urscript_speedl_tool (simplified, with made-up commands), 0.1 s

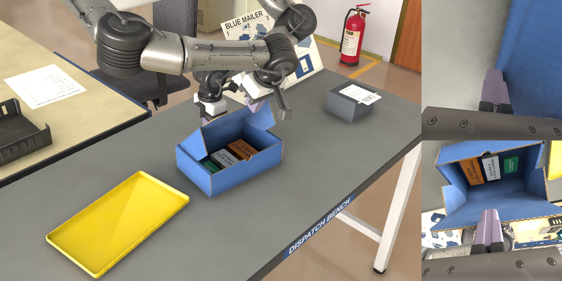R 93 575 962, -25 90 36, -81 0 -58, 0. L -14 746 1115, 0 100 1, 59 1 -81, 0. Base. Camera 1648, -1 58 81, 100 2 0

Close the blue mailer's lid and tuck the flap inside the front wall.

right: speedl(in_tool([0.000, 0.000, 0.000, 0.00, 0.00, 0.00]), a=5)
right: rq_move(255)
left: speedl(in_tool([-0.002, 0.027, 0.002, 0.00, 0.00, 0.00]), a=5)
left: rq_move(255)
set_base([0.000, 0.000, 0.00])
